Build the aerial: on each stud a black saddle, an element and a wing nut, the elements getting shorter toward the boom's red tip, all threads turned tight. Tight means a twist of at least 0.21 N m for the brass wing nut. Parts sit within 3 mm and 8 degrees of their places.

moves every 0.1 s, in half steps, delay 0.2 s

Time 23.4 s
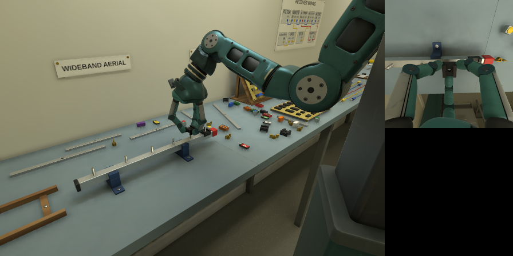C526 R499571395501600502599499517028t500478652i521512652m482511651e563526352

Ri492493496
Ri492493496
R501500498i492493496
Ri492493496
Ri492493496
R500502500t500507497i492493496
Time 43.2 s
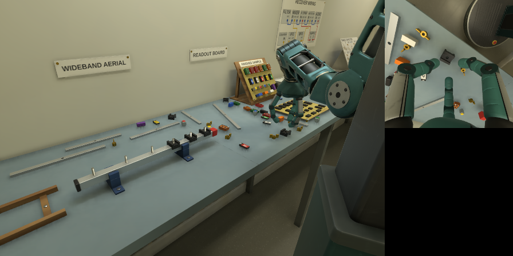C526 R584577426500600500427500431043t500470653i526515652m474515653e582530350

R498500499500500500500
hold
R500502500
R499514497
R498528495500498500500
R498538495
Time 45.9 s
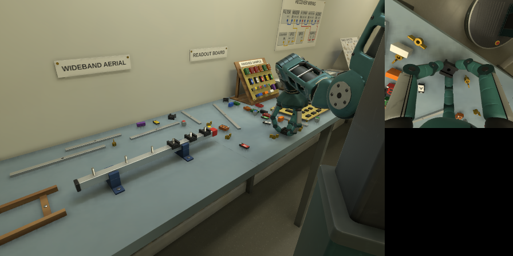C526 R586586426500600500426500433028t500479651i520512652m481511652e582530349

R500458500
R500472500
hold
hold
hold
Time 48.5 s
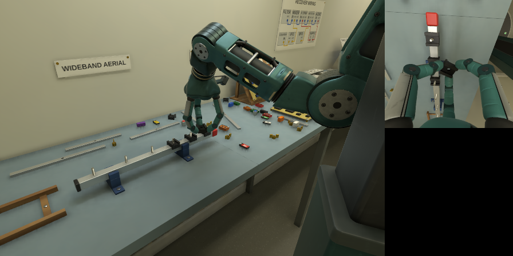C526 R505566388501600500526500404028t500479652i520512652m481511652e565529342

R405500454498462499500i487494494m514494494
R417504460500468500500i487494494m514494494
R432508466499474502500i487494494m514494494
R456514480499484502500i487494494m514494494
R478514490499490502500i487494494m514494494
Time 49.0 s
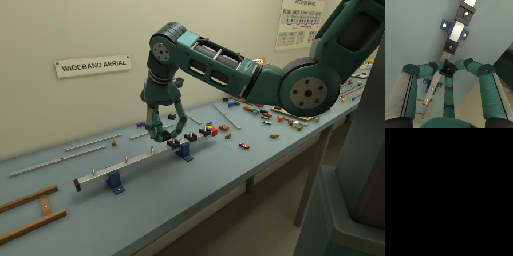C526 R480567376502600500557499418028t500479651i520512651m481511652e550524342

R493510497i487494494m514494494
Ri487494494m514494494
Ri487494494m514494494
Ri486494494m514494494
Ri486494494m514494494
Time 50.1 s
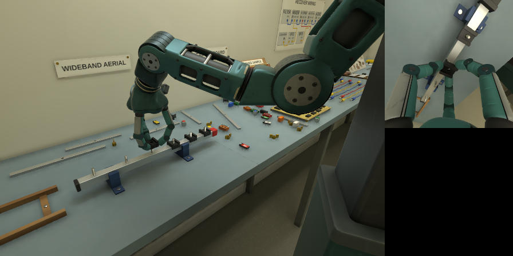C526 R474571373500600500564500423028t500479651i520512651m481511652e548523342

R499508502i486494494m514495494
Ri486494494m514495494
Ri486494494m514495494
Ri486494494m514495494
Ri486494494m514495494
Ri486494494m514495494
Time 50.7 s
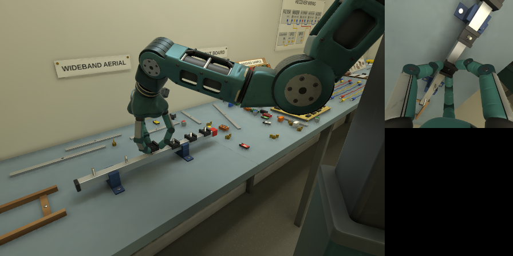C526 R474573373500600500564500423028t500479651i520512651m481511652e548523342

R500502500i486494494m514495494
R500508500i486494494m514495494
R500516500i486494494m514495494
R500514500i486494494m514495494
R500508500i486494494m514495494
R501504498i486494494m514495494
Ri486494494m514495494
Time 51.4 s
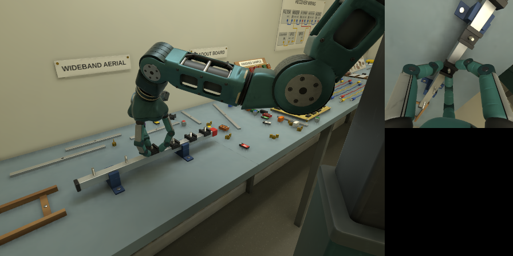C526 R474575373500600500564500423028t500479651i520512651m481511652e548523342

R501502498i486494494m514495494
R500502500t500505498i489496496m511496496
Rt500502500i496499499m504499499
R500502500499500497500t500499500i501500500m499500500
Rt500499500m499501500
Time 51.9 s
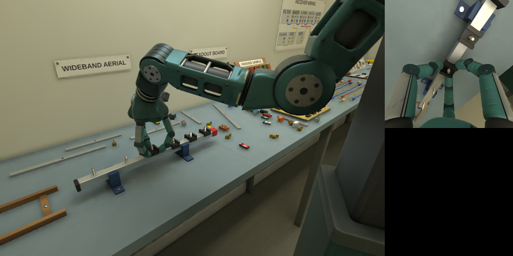C526 R474576373500600500564500423028t500479651i520512651m481511652e548523341

Rt500498499i501501499m498501500
R500502500t500498499i502501499m498501500
Rt500495500i504502500m494503501
Rt500495501i505503501m493504501
Rt500496501i503502501m492505501
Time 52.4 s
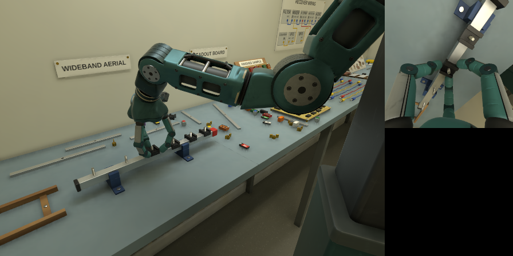C526 R474576373501600500564499423032t500476651i523513651m480512651e548523342

Ri500500501m493504502
Rt500498500m494504501
Ri499500500m499500500
Rm502499500
hold
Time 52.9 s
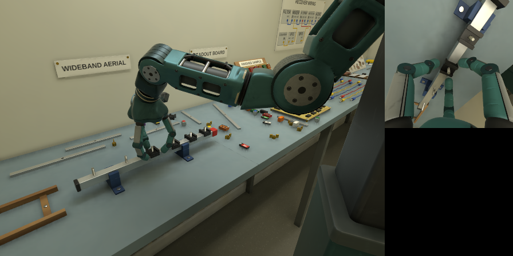C526 R474576373501600500564499423045t500471652i526515652m471517653e548523342

Rm502499500
R500496500
R500486500
R500472500
R500454500
R500440500
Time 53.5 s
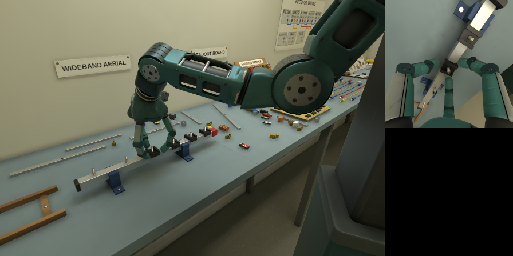C526 R474575373501600500564499423044t500470652i526515652m473515653e548523342

R500424500501498503500
R500414500
R500420500
R500440500
R502468501
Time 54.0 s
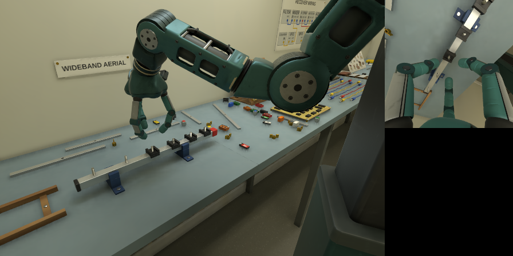C526 R474561373500600500565500424044t500470652i526515652m473515653e545522342

hold
R500498500
hold
B500500501
B502500505
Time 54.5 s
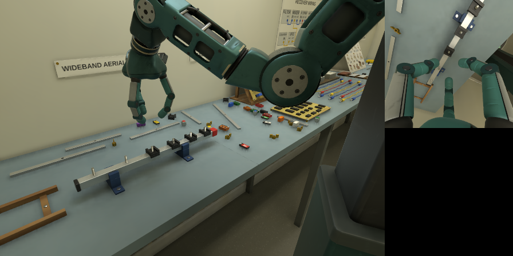C526 R474550373500600500565500424044t500470652i526515652m473515653e543520343

B507500513
B513500523
B519501532
R501502503 B524501541
B529501548
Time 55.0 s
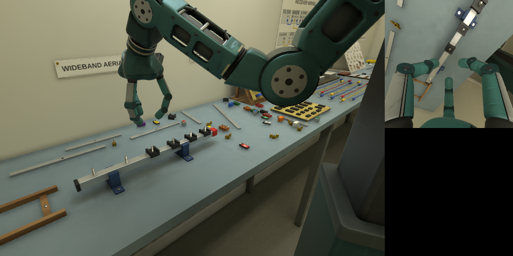C526 R472550371500600500569500427044t500470652i526515652m473515653e542520344

B533501555
B537502563
B540502570
B543503575
B545503579
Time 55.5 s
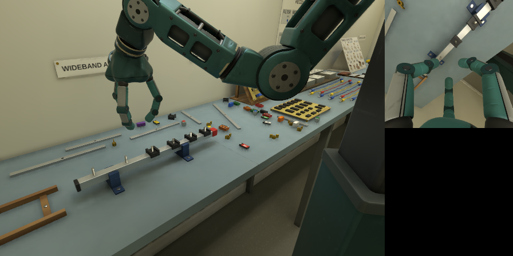C526 R467550366500600500580500440044t500470652i526515652m473515653e541520352

R498500499 B546504583
B547504584
B548504584
B547504582
B546504582
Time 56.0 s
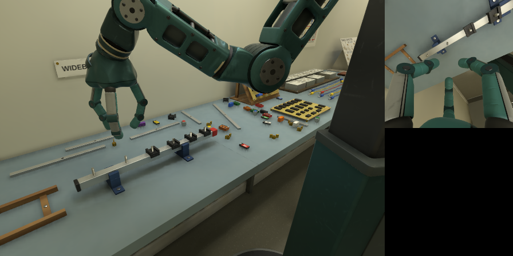C526 R462550353500600500595500469044t500470652i526515652m473515653e536520363

B544504578
B543503574
B540503569
R500500500 B536503563
B532502556
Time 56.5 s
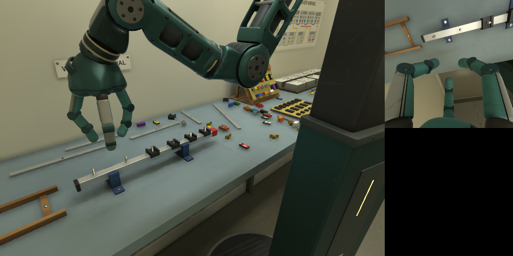C526 R460550342500600500600500497044t500470652i526515652m473515653e529520372

B528502547
B523502539
R500500500 B517501531
B512501521
B507501512
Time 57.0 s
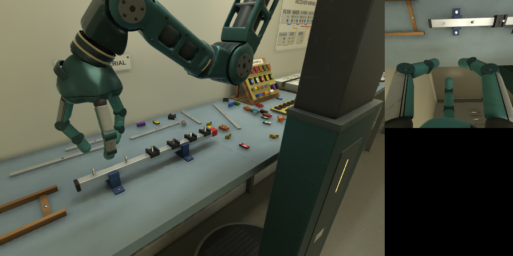C526 R460550334500600500599500516044t500470652i526515652m473515653e522520377

hold
hold
hold
hold
R499500502
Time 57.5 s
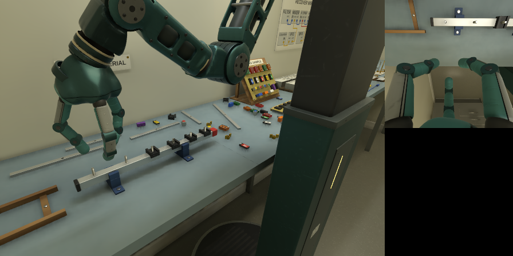C526 R460550334500600500598500518044t500470652i526515652m473515653e520520378

hold
hold
hold
R507502514500504500500t500497500i503502500m498501500 B500500500
R515504534500508500500t500493500i506504500m494503500
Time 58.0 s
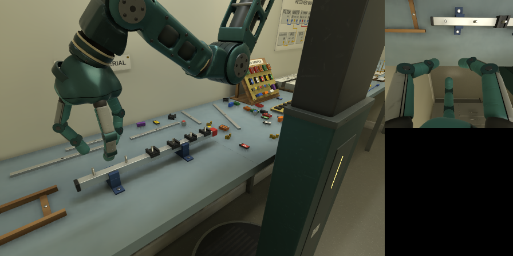C526 R460550333500600500598500519044t500470652i526515652m473515653e520520378

R525508556500514500500
R533510572500520500500
R538512588500526500500
R543514597500528500500
R545516602501530498500
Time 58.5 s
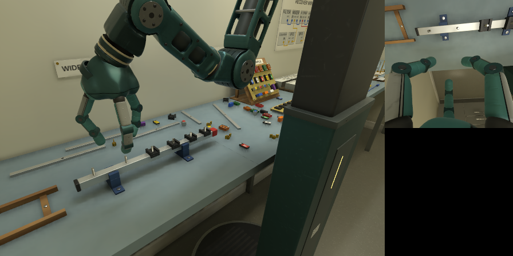C526 R466552346500600500600500507057t500463652i532518652m468518653e526524385

R545516602501534498500
R545516602503536499500
R544516600502538501500
R546514601500540500500
R545514602501544498500
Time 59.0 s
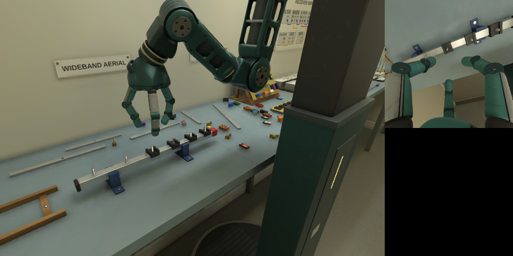C526 R478556372500600500597500477058t500463652i532519652m468519653e540531400

R545516602503548499500
R545516602503550499500
R544516600503552499500
R543516602500556500500
R543516602500556500500
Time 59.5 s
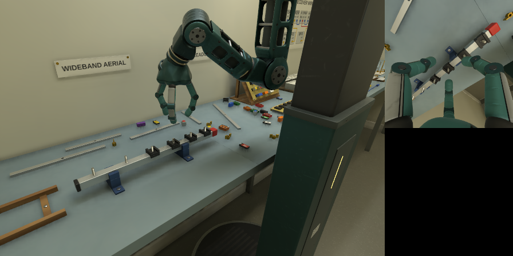C526 R489559396500600500582500443058t500463652i532519652m468519653e556532411

R545516602503556499500
R546516601503556499500
R543516602503558499500
R543516602503560499500
R543516602503560499500
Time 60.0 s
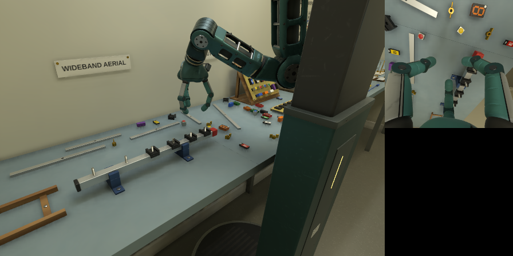C526 R502564425500600499540499408058t500463652i532519652m468519653e570530409

R544516604503558499500
R544516604503554499500
R544516604503552499500
R542514603503548499500
R542514605501542498500
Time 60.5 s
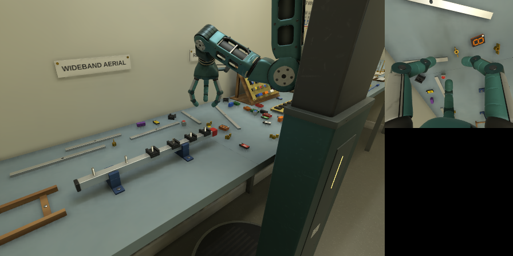C526 R513567448500600499493499400058t500463652i532519652m468519653e566530400

R543514606501538498500
R544514604503536499500
R544514604503532499500
R544514604505528498500
R543514606510524498500
